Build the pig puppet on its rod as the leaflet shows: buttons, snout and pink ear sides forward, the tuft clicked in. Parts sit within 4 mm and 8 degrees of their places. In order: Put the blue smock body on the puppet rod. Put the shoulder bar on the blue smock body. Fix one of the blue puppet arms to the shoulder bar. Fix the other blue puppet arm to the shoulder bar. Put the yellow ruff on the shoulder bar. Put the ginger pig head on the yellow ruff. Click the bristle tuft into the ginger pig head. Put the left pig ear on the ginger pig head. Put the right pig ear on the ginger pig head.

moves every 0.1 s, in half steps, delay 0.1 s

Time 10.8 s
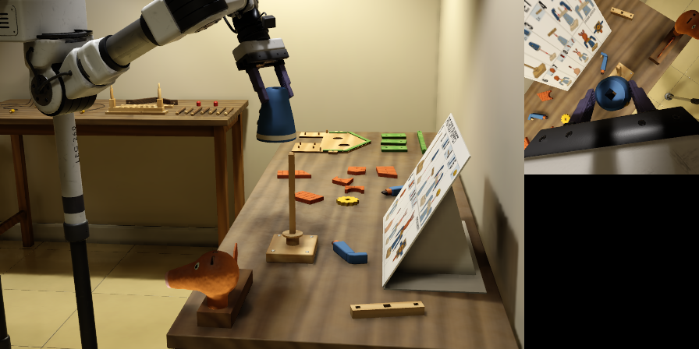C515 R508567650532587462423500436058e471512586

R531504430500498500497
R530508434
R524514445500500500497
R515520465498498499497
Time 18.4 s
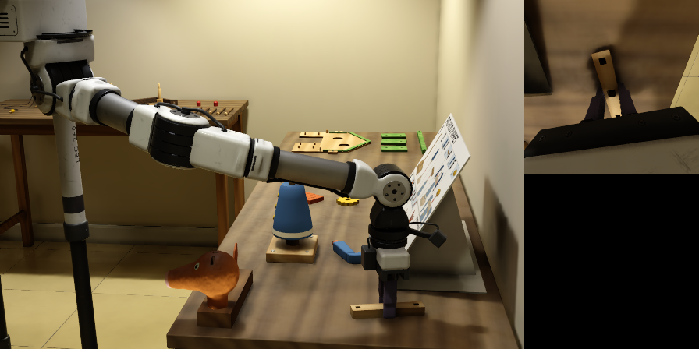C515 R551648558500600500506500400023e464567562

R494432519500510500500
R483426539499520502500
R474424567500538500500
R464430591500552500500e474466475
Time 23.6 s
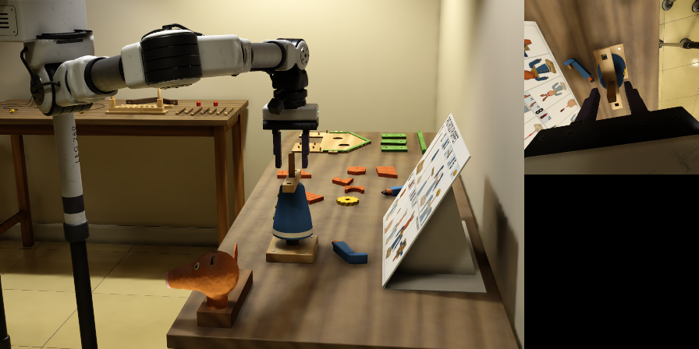C515 R513598636501600500401501517044e462532562

R499436502
R499452502
R500476500
hold
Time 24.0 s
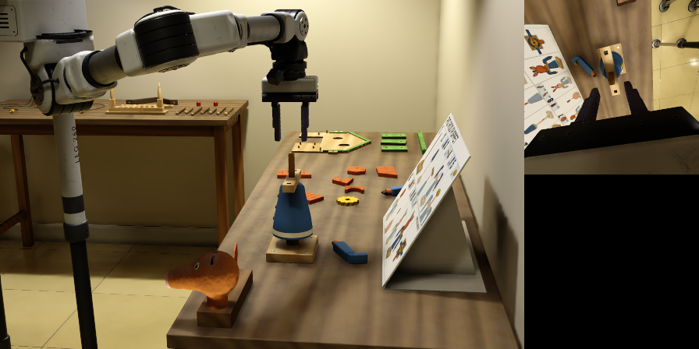C515 R513585636501600500401500517044e461526563

R500500500
hold
hold
B500496502
B501490506
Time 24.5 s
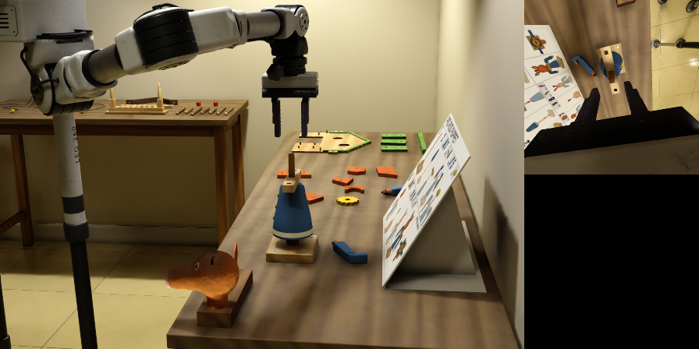C515 R513584636500600500401500517044e460525563

B502483512
B502476516
B503469520
B503464523
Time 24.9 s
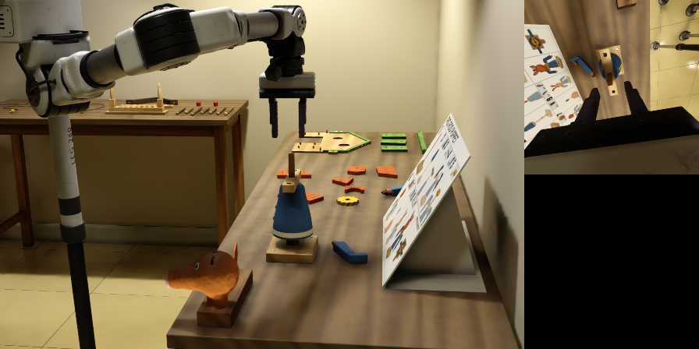C515 R511584635500600500401500513044e461525560

B504461526
B504459527
B505458528
B504458528
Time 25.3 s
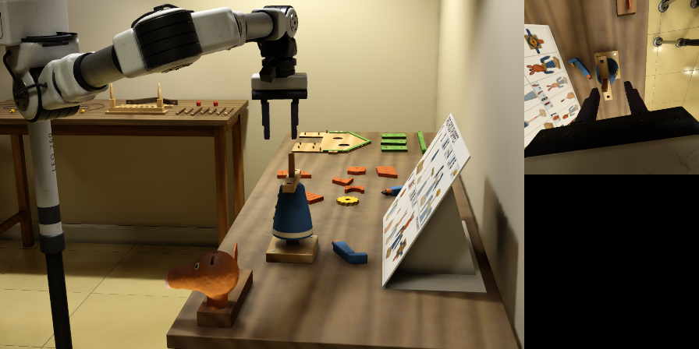C515 R507584631500600500400500506044e462525554

B504459527
B504462525
B504466522
B503471519
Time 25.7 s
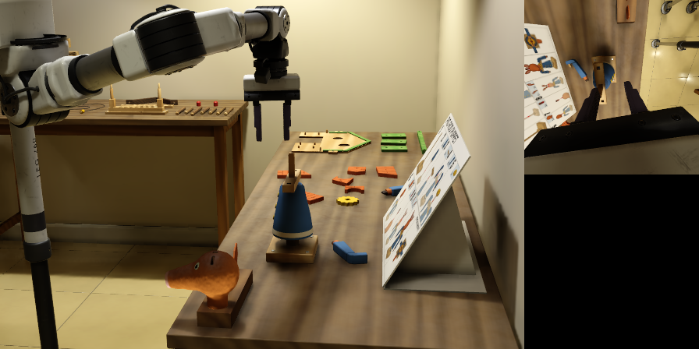C515 R503584628500600500400500498044e465525547

B502477515
B501485510
B500492505
hold
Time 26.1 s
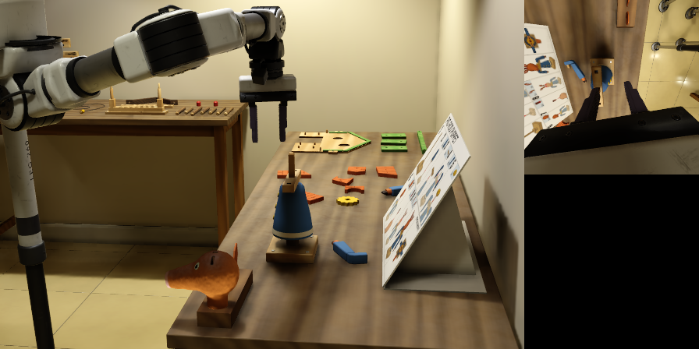C515 R501584625500600500400500495044e466525543

hold
hold
hold
R504500499502500501500
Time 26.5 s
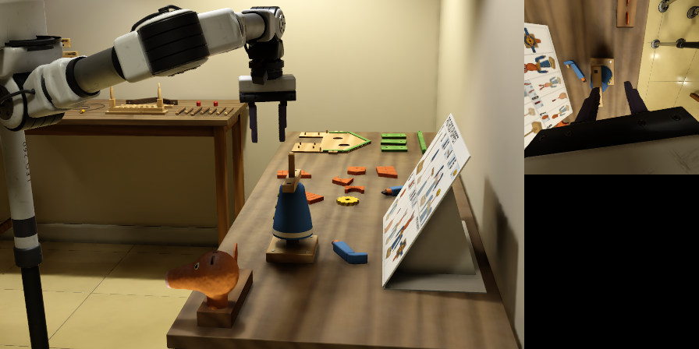C515 R501584626500600500400500494044e466525543

R524506504510496501500
R550512508520492502500
R580518511538488506500
R603524514553484506516
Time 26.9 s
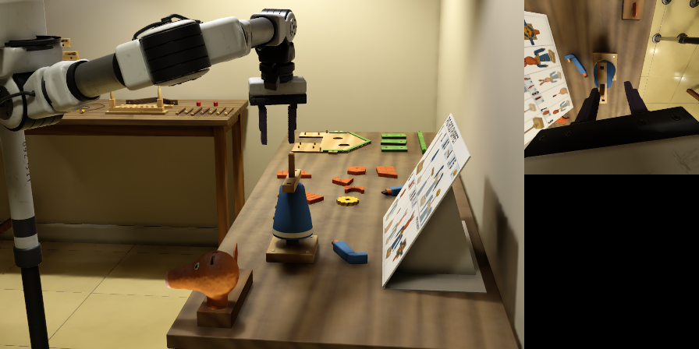C515 R508585626499600510400500491044e467529542

R611542515560482509500
R603564514558482510500
R580596511546486508500
R558618508532490506500
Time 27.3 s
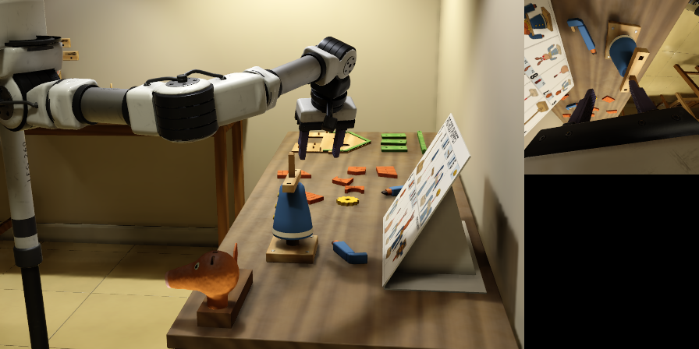C515 R529595629489588547402499478060e470551540

R544630506522492505500
R541630505518494504500
R537624503514496502500
R532614504510498501500
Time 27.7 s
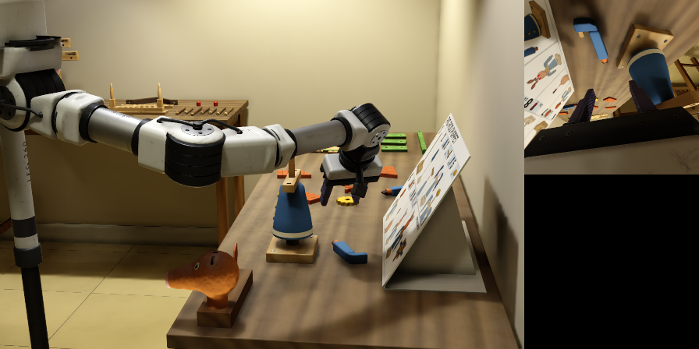C515 R538621630483579559404499473060e472570547

R524588504506498500500
R518562502
R511532499
hold
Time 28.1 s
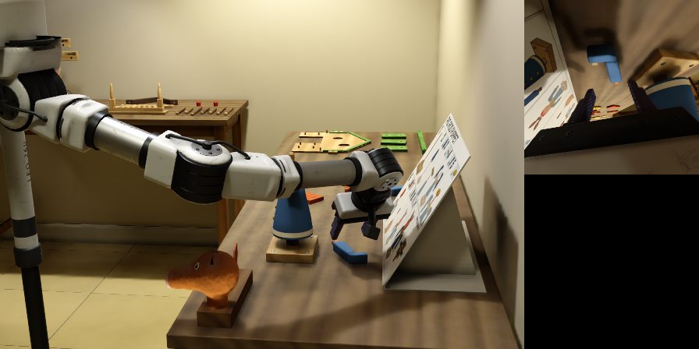C515 R543637630482576562404500472060e473580555

hold
hold
hold
R489506507500502500500
R476514515500502500494
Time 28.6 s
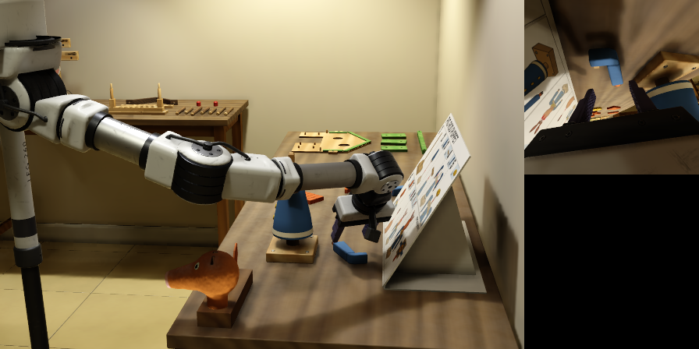C515 R543638630482577562404500472060e473580556

R474526521500502500500e488524492
R482532524e492524504
R491534522e498520514
R494530519499500502494e500514515
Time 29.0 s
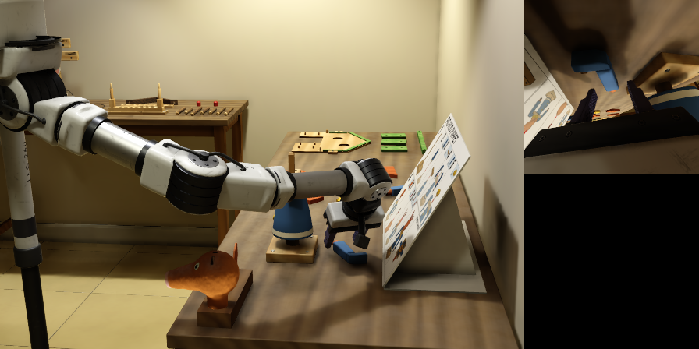C515 R539643635483577562404500473054e471584555

hold
R499506504500500500495
hold
R500500500500500500494
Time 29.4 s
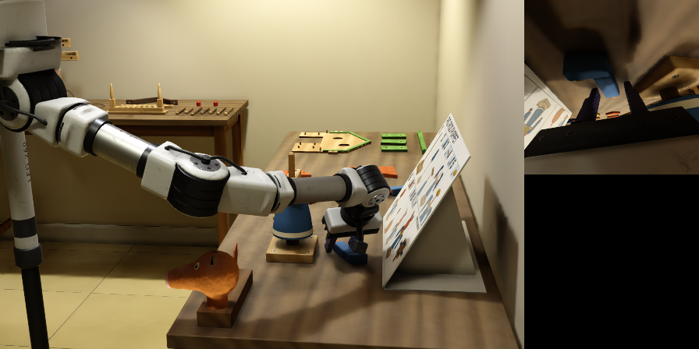C515 R538646636483577562404500473044e471586557

hold
R500500500500500500494
R500500500
R500500500500500500494
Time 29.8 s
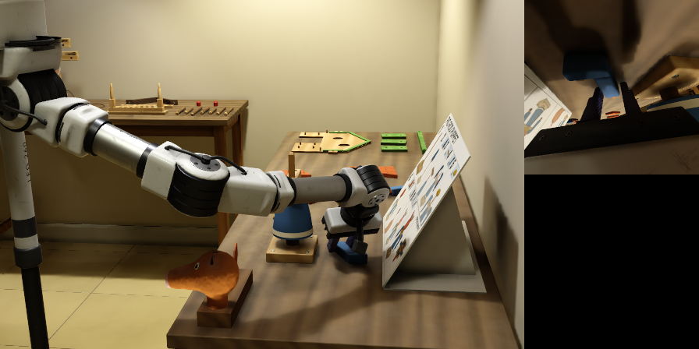C515 R538646636483577562404500473032e471586557

hold
R500500500500500500494
hold
hold
hold
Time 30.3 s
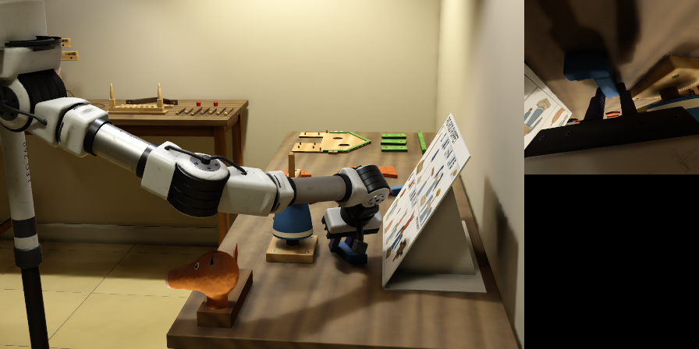C515 R538646636483577562404500473024e471586557

R500476500500500500494
R498446499498500499500
R494412494494496498500
R485390487488490498500
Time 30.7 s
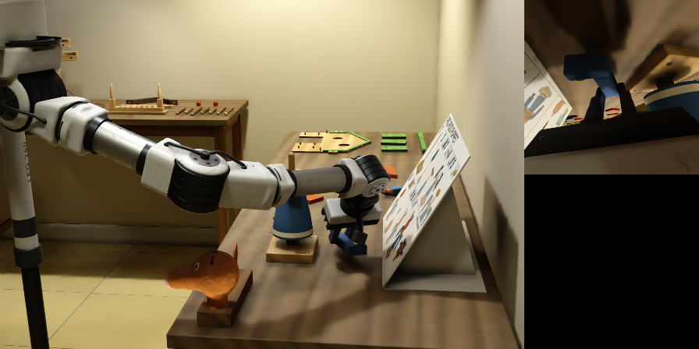C515 R538639636483577561404500473024e472584555

R475374479480482496500
R469370473471474493500
R462372467460464487500
R460378462451456482500
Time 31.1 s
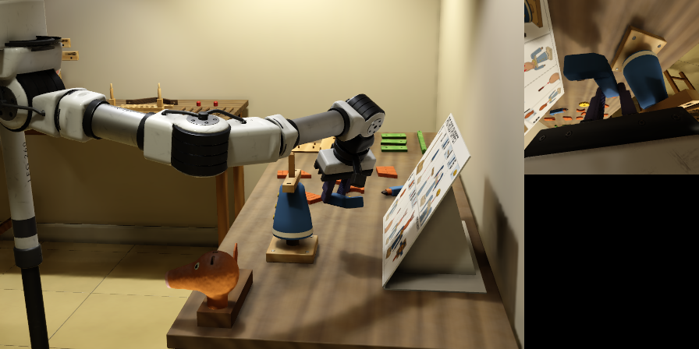C515 R533614632479587545408499460024e474567550

R461404458445450474500
R464434457443446469500e500402513
R466462455444444465500
R470474457448446460500
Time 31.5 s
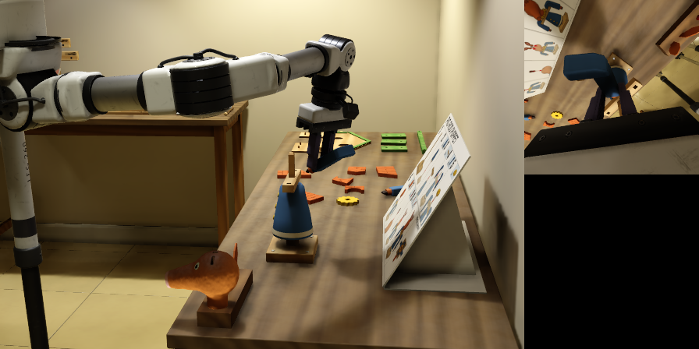C515 R525596623489599503427494432024e475544551

R473484460452446455500
R474490462455446450500
R474498464458446447500
R474510464463446444500
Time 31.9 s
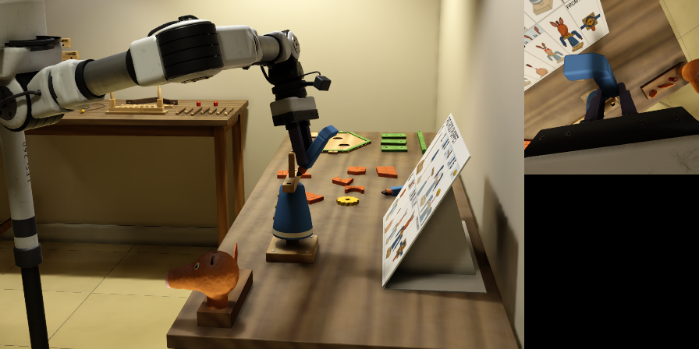C515 R520594615526593472454487412024e471529549

R471536467471450447500
R466564468478456451500
R471580478484466463500
R480580489491476476500
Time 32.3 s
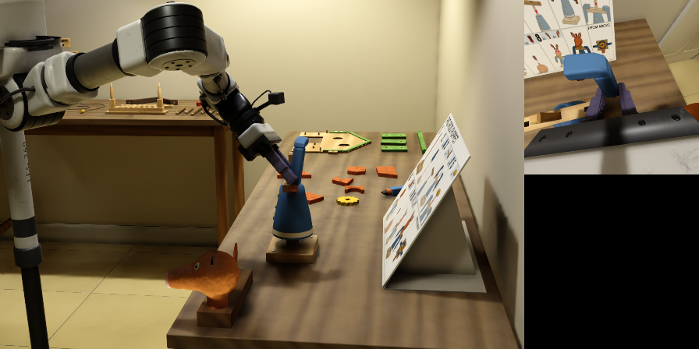C515 R513602609566570471479480404024e466523544

R494568504497488489500
R505550512500496494500
R508528509
hold
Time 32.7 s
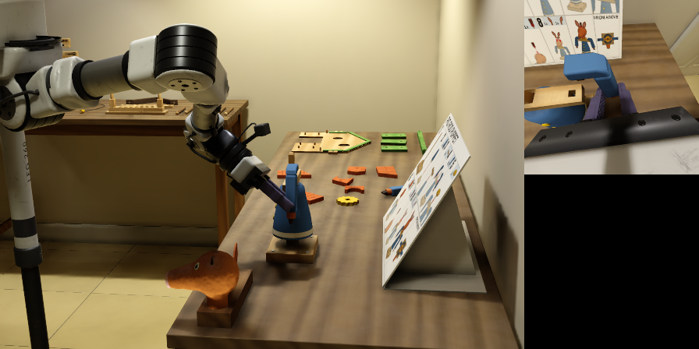C515 R512615610573563475485480403024e470532546

hold
hold
hold
R490502511502502501500
R480506523
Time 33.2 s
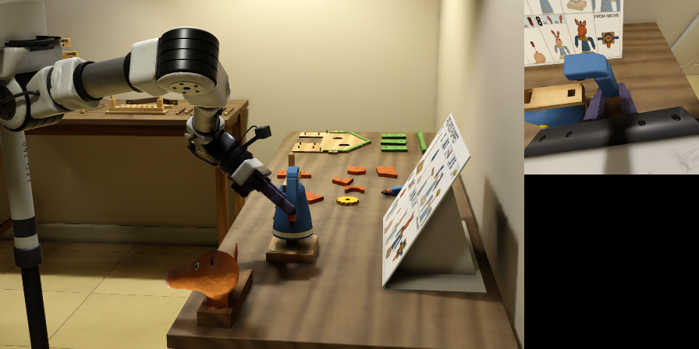C515 R512615610573563475485480403024e471533546

R484512524500502500500
R495518515
R500520506
R501520503
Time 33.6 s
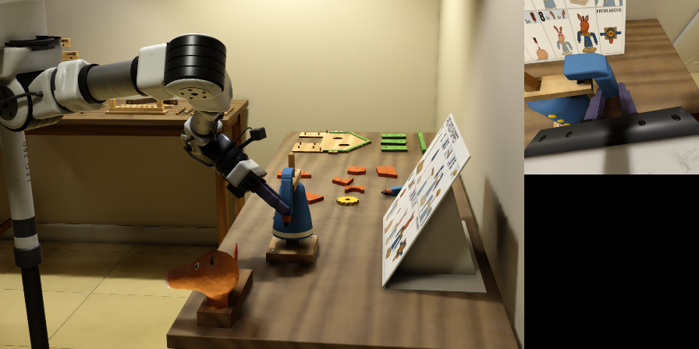C515 R510618613573563474483480403024e473536550

R502518501503494499500
R504516501504490499500
R504510501506486500500
R503506503506486500500
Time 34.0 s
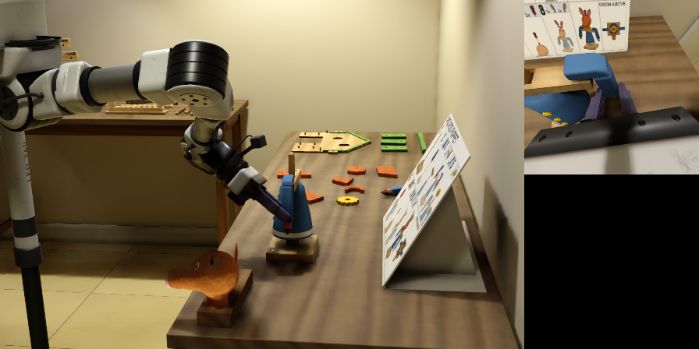C515 R510621614574563478487482403024e474538550

hold
hold
R500502500
hold
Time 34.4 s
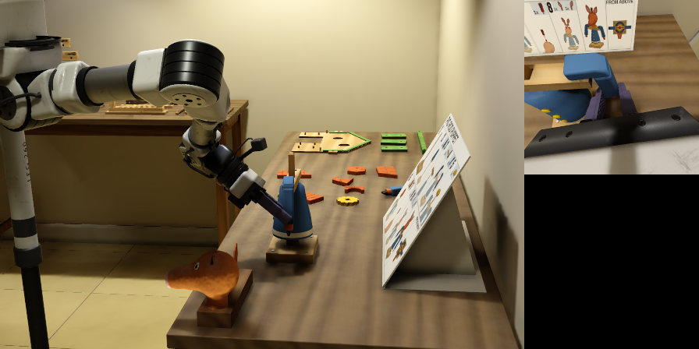C515 R511622614575564484493484402024e472538547

R500500500500500500516
hold
hold
R500500500
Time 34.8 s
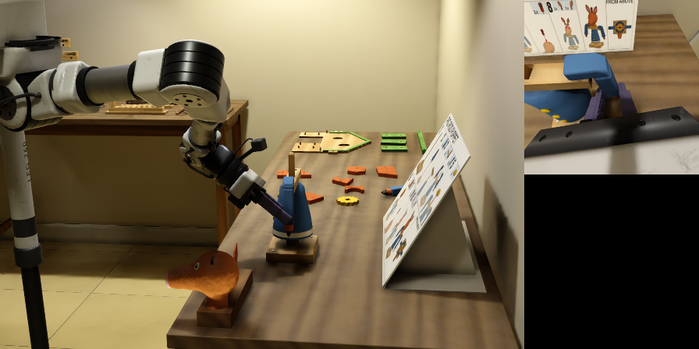C515 R511622614575564484493484402024e472538547

hold
hold
hold
hold
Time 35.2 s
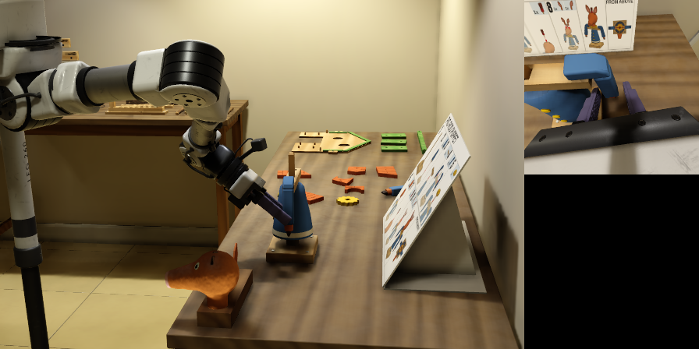C515 R511622614575564484493484402040e472538547

R484486503
R467466506
R461436509e490458499
R468414507e482440496
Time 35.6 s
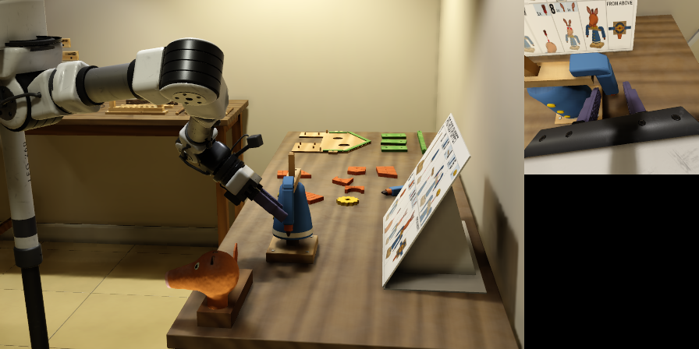C515 R507619615575564484493484401040e472536547

R482396505e471434484
R491390501e467462466
R498388499e464470461
R501396498e471482465
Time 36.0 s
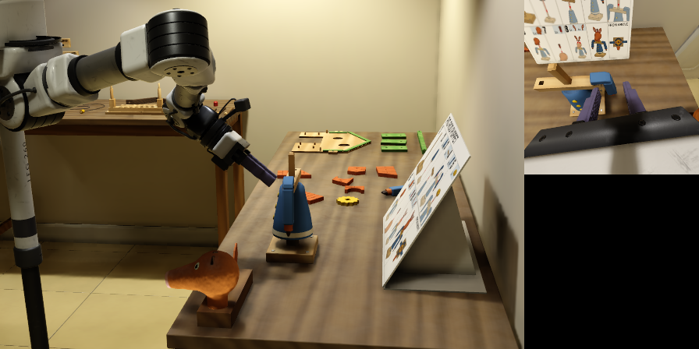C515 R503599616575564484493484402040e466525543

R502416501e481498473
R502440501e489504482
R502470501
R502488501
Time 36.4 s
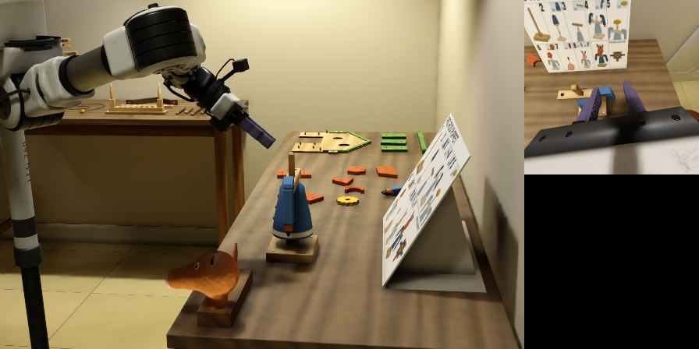C515 R503582616575564484493484401040e462524538

R500500500
hold
hold
R500500500 B501502500
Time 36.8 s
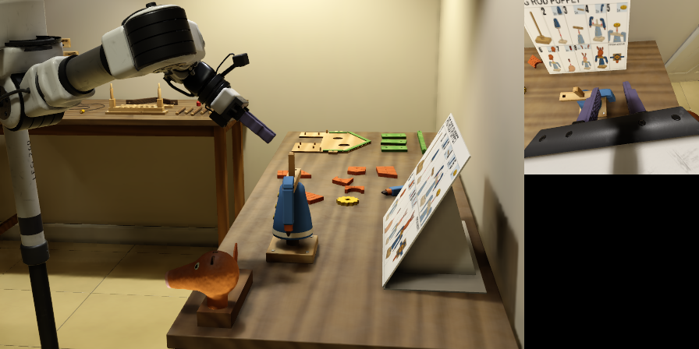C515 R503580616576564484493484402040e462523537

B502506500
B504510500
B506514500
B509518500
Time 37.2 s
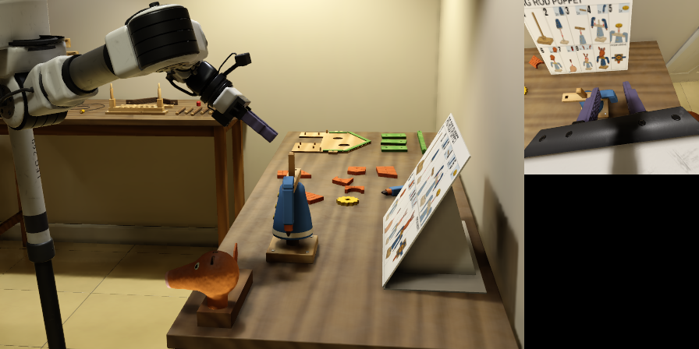C515 R505580618576564484493484402040e463523539

B510522500
B512525500
B513529499
B515532499
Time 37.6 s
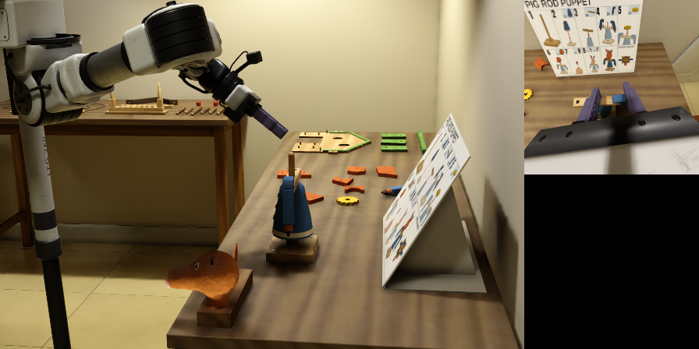C515 R510580627576564484493484402040e468523547

B516535499
B517537500
B518540500
B519542500
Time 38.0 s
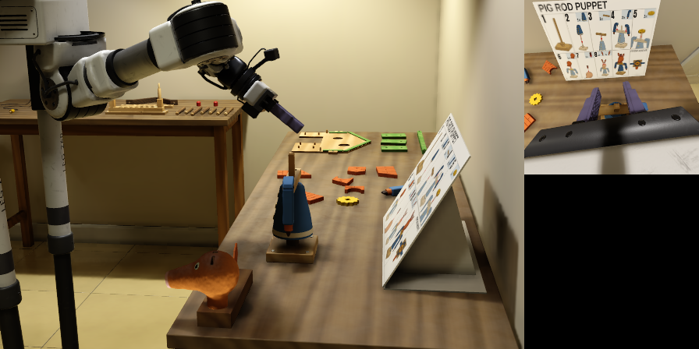C515 R520580639576564484492484402040e477523559

B520544500
B521545500
B522547499
B522547499
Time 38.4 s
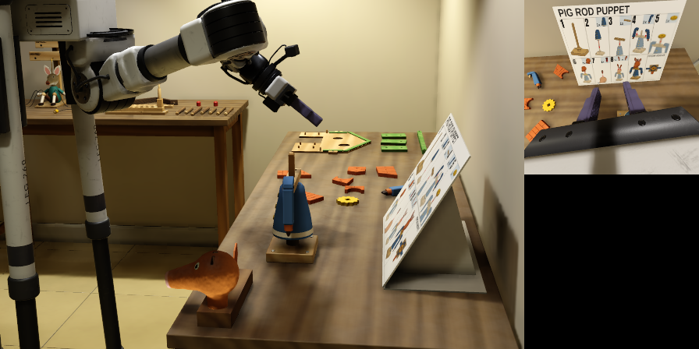C515 R531580656576564484492484402040e488523575

B522548499
B521547500
B521547500
B521546500
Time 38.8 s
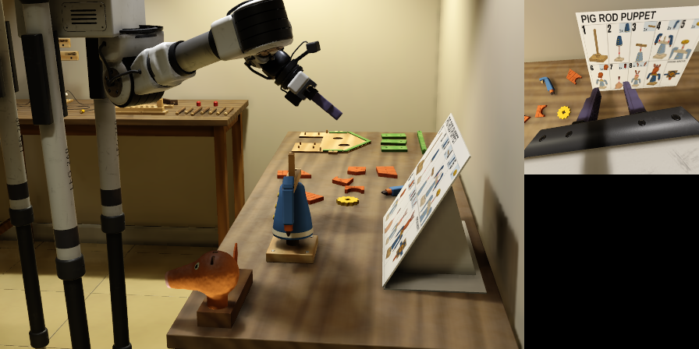C515 R543580673575564484492484402040e500523592

B521545499
B520544499
B519542500
B518540500
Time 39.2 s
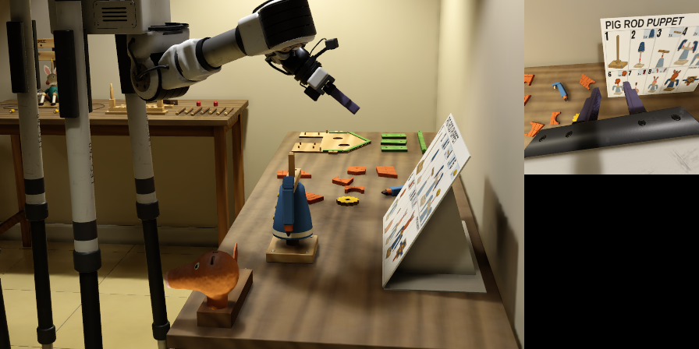C515 R555580689575564484492484402040e511523609

B517537500
B516534499
B515531500
B513528500
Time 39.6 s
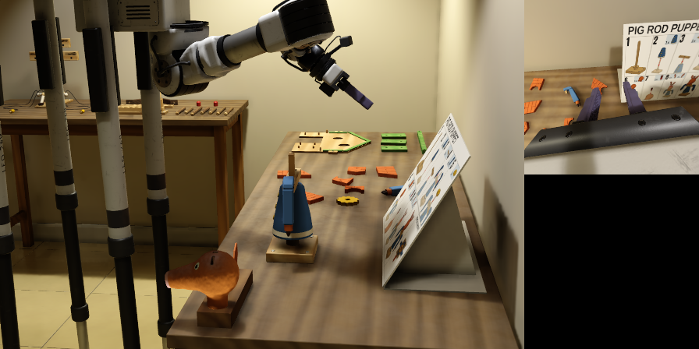C515 R564580702575564483492484402040e521523623

B511525500
B509521499
B508517500
B506513500
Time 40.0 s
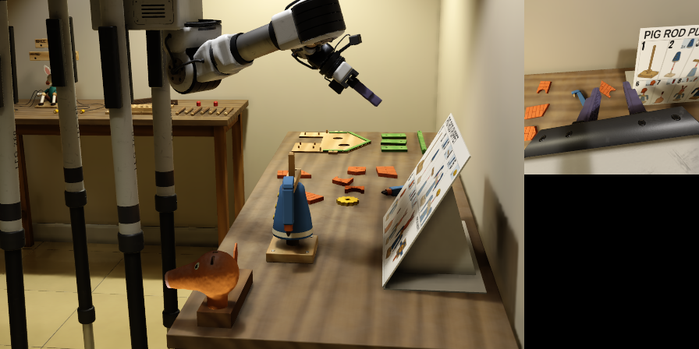C515 R570580711575564483492484402040e528523632

B504509500
B502505500
hold
hold
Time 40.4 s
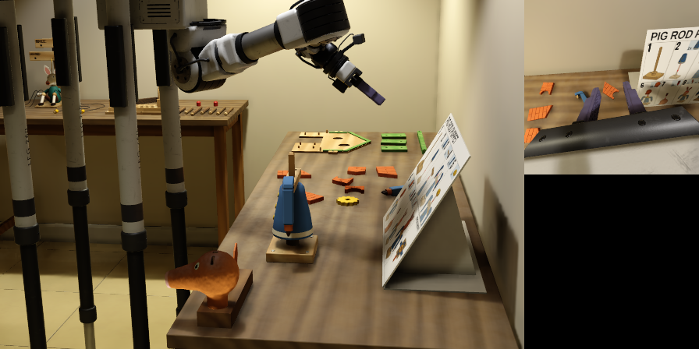C515 R572580714575564483492484402040e530523636

hold
R507520511502498513500
R517546525503494528500
R528574538504490545500
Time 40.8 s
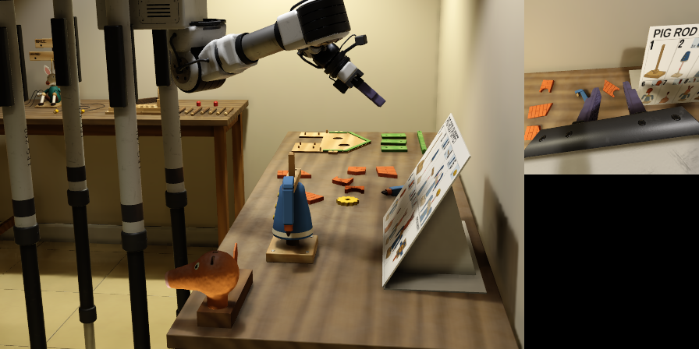C515 R573583715572568485494485401040e531524636

R533592548506486559500
R532598550504486571500
R530596552503484577513
R526588550500482578500
